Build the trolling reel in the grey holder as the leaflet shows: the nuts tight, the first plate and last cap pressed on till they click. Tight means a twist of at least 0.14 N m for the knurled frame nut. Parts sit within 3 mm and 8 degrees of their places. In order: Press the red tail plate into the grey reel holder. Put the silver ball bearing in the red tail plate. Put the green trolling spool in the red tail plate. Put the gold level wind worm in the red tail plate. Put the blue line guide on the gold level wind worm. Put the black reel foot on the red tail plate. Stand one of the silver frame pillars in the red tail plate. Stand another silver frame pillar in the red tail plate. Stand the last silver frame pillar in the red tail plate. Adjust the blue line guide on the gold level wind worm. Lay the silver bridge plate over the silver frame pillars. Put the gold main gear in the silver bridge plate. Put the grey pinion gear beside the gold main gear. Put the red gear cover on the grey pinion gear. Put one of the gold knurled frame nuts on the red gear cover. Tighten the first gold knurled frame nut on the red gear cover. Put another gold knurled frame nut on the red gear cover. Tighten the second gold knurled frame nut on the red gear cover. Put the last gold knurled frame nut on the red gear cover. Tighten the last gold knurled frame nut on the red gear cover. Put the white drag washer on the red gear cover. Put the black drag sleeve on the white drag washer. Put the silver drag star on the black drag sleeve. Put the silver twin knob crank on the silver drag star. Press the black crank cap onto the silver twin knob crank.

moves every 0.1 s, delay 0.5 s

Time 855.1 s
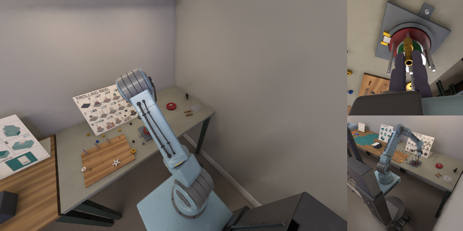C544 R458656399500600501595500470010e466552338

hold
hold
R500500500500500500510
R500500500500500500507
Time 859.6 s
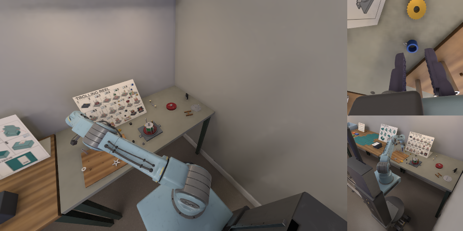C544 R361671366500600501598500482027e425598319

R500500497500467500500
R501499496500467500500
R501499497500466500500
R502500497500465500500
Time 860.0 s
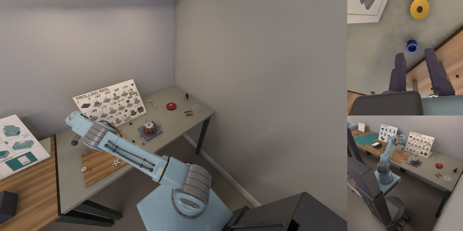C544 R361671365500600501600500497027e425597319

R502501497500465500500e502494499
R502500498500466500500
R503500498500466500500
R504500499500467500500
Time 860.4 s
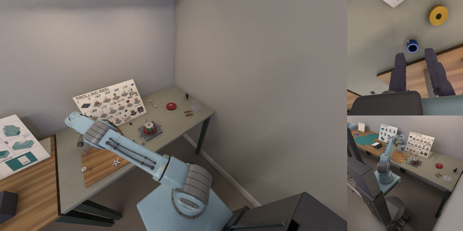C544 R361671364500600501589500545027e426595320

R503499499500469500500
R502500500500473500500
R502500500500480500500
R502500500500487500500
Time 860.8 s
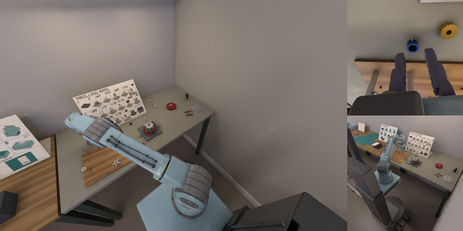C544 R362671363500600501555499583027e427592321

R501500500500494500500
hold
hold
R499500500500507500500
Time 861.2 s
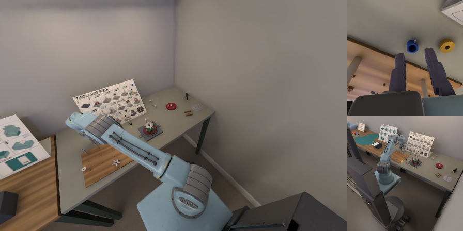C544 R363671362500600500515500599027e429590323

R498500500500516500500
R498500500500525500500
R497500501500532500500
R496500501500534500500
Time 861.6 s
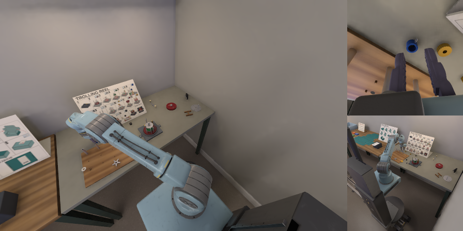C544 R364671362500600501507499600027e429590323

R497500502500534500500
R498500502500532500500
R498500502500528500500
R498501501500521500500
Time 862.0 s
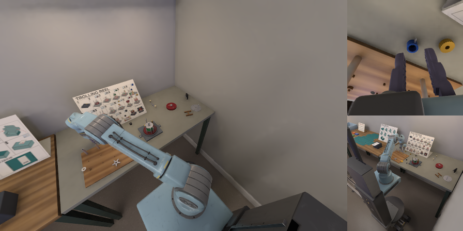C544 R363671362500600501534499594027e428591322

R499500501500513500500
R500500501500507500500
hold
hold
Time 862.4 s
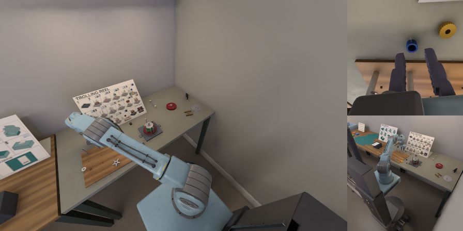C544 R362671363500600501575500566027e426594320

hold
R501500499500491500500
R501500499500481500500
R502499498500472500500
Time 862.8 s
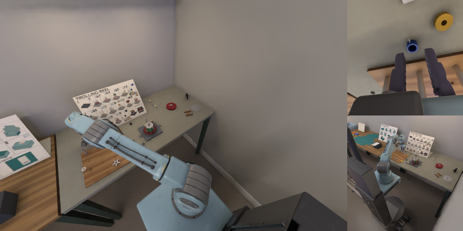C544 R361671364500600501585500552027e426595320

R502500498501466500500
R503500498501465500500
R503500499500468500500
R502500499500476500500
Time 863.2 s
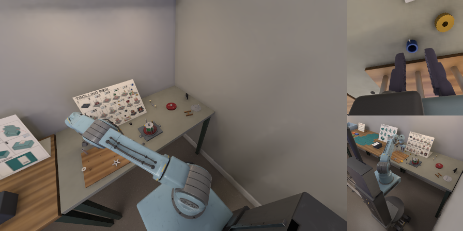C544 R362671363500600501577500563027e426594320

R501500499500484500500
R501500499500492500500
hold
hold
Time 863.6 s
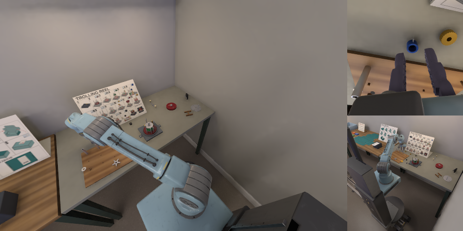C544 R363671362500600501538499592027e428591322

hold
R500504501
R500508501
R500511501
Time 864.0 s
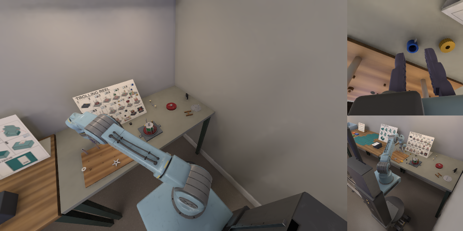C544 R363671362500600501524499597027e428590322

R500510500
R500509500
R500506500
R500503501
R500500502
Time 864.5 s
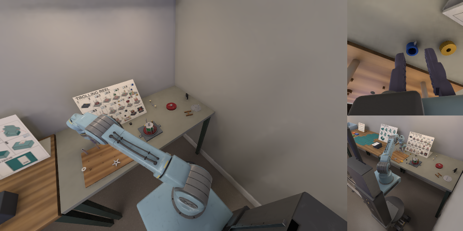C544 R363674362500600501524499597027e428592323

hold
hold
R500500500500500500473
hold
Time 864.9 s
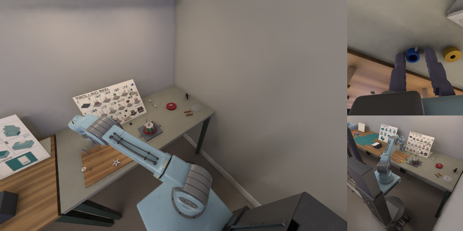C544 R363677362500600501524499597027e428594323

hold
hold
hold
hold
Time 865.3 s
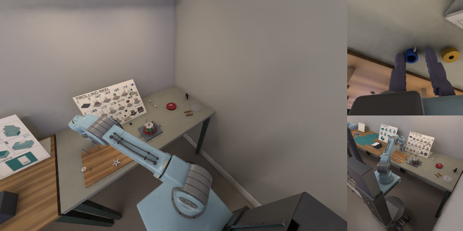C544 R363676363500600501524499597024e428594323

hold
hold
R500488500500501500500
R501475500500503500500
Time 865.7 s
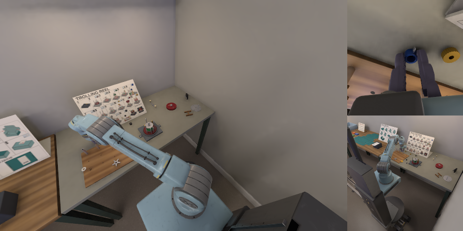C544 R363676363500600501524499597016e428594323

R503462501500507500500
R505457502500511500500
R510453504500514500500
R515454506500516500500
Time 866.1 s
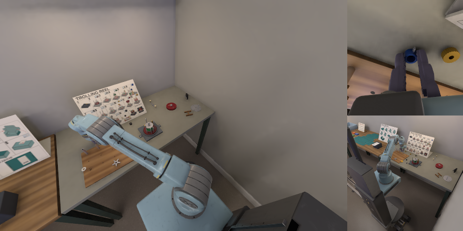C544 R363675363500600501525499597016e428593323

R520461509499516499500
R526465511499517499500e515470495
R533473513500518500500
R537483514500518500500
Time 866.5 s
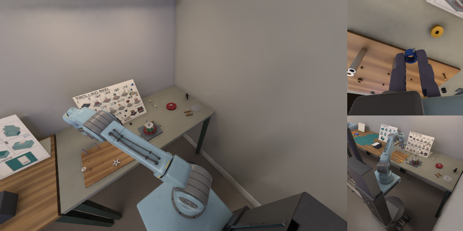C544 R366657364499600502539499592016e431581321

R540493516500519500500
R541498517500519500500
R541499516500519500500
R541500516500520499500
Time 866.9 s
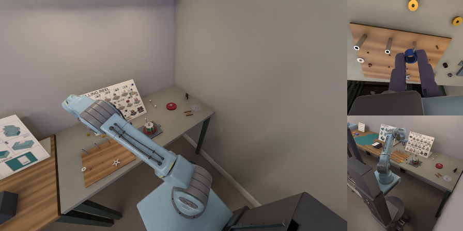C544 R377642368500600501561499579016e438567319

R541500516500520499500
R540500516500519500500
R541500517500519500500
R541500517500519500500
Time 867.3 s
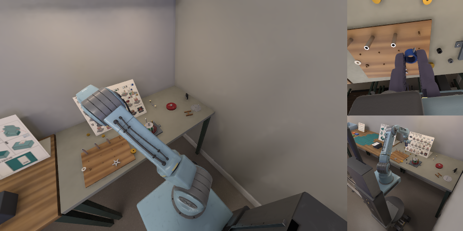C544 R395640375499600501581500558016e446557320

R542500517500519500500
R542500517500519500500
R542500517500518499500
R543500517500518499500e510496506
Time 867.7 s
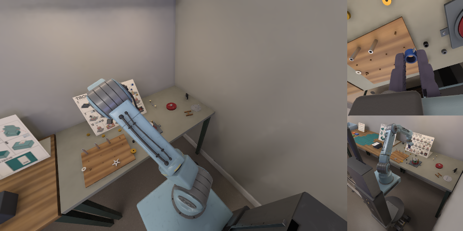C544 R413640382500600501595500532016e453551321

R542500516500517500500e510497507
R541501516500516500500
R538506515500515500500
R532514512500513500500
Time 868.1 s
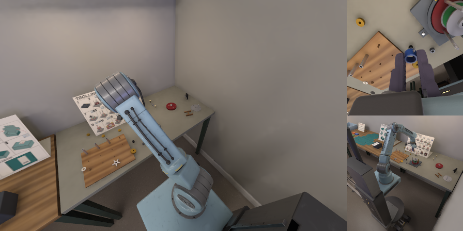C544 R431640389500600501600500504016e459548324

R524525509500512500500
R517532507500510500500
R509529504500508500500
R503518501500505500500
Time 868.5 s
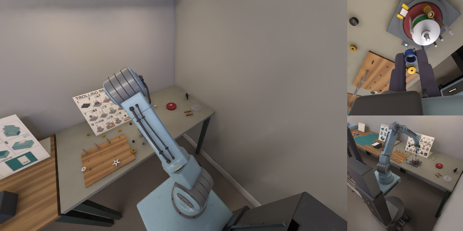C544 R449641396500600501598500479016e463546328

R500508500
R500503500
hold
R500500500
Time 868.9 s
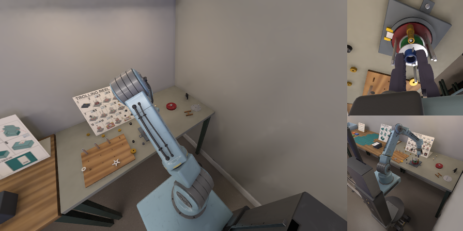C544 R457652399500600501594500465016e463551334

hold
hold
R500503500
R500507499499500500500
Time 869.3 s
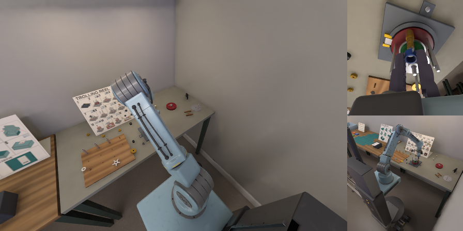C544 R457655399500600501593500463016e462553335

R500509499
R500507500
R500504500
hold
hold
